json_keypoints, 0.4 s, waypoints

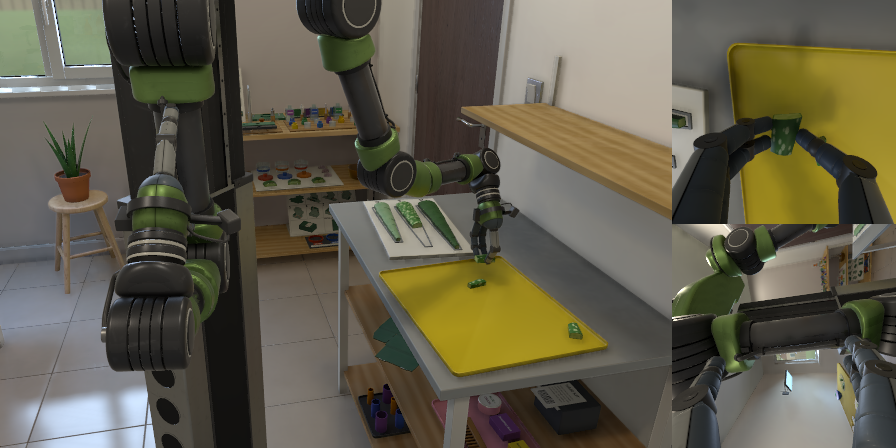R 117 -262 1303, -57 81 14, -12 9 -99, 126, tips 0 -75 146, 12 74 147, -12 74 147. L 303 616 857, 0 -1 -100, 68 -73 0, 24, tips 0 21 145, 12 -20 146, -12 -20 146. Base. Camera 638 -775 1530, -45 80 -39, 87 49 0
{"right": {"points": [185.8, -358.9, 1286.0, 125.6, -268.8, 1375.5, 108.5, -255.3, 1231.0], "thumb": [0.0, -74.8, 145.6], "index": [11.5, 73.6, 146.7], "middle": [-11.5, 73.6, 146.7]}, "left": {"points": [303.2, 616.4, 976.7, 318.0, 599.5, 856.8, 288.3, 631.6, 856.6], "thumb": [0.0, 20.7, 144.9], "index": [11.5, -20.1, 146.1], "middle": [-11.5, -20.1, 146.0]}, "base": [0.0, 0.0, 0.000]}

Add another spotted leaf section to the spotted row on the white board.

{"right": {"points": [185.8, -359.1, 1285.9, 125.6, -269.1, 1375.4, 108.6, -255.4, 1231.0]}, "left": {"points": [192.7, 684.6, 978.9, 206.5, 682.5, 858.9, 177.8, 686.1, 859.0], "thumb": [0.0, 16.9, 143.2], "index": [11.5, -17.4, 145.3], "middle": [-11.5, -16.8, 145.1]}, "base": [0.1, -0.1, 0.000]}
